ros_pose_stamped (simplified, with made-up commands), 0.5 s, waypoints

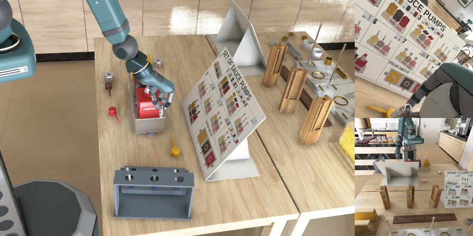R 474 -316 985, 0 0 -100, 78 -63 0, 2, tips 15 34 124, 16 58 126, 6 45 64. Base. Camera 24 -1144 1723, 41 65 -64, 88 -48 7
pose: {position: {x: 0.4736, y: -0.3163, z: 0.9854}, orientation: {x: 0.902, y: 0.431, z: 0.000, w: 0.001}}
gripper: {position: 0.0022}
thumb: {thumb_x: 0.0150, thumb_y: 0.0339, thumb_z: 0.1243}
index: {index_x: 0.0158, index_y: 0.0577, index_z: 0.1257}
middle: {middle_x: 0.0064, middle_y: 0.0446, middle_z: 0.0639}
base: {forward: 0.0000, left: 0.0000, turn_left: 0.000}

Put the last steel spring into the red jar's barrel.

pose: {position: {x: 0.4898, y: -0.1971, z: 1.0343}, orientation: {x: 0.851, y: 0.524, z: 0.000, w: -0.004}}
gripper: {position: 0.0001}
thumb: {thumb_x: 0.0158, thumb_y: 0.0411, thumb_z: 0.1224}
index: {index_x: 0.0170, index_y: 0.0504, index_z: 0.1234}
middle: {middle_x: 0.0063, middle_y: 0.0445, middle_z: 0.0636}
